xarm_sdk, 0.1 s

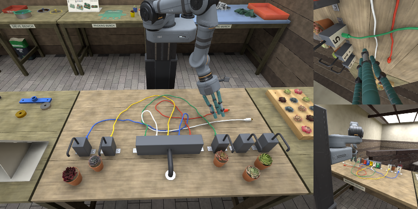R 557 269 90, 42 41 -81, -56 -58 -59, 28. Base. Camera 1082 -66 719, -69 2 -72, 3 100 0
arm.set_servo_cartesian([556.6, 268.9, 89.8, -143.9, -0.9, -44.8])
arm.set_gripper_position(187)
base.move(0.0, 0.0, 0.0)

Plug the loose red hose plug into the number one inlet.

arm.set_servo_cartesian([543.6, 272.8, 89.8, -144.2, -0.5, -35.3])
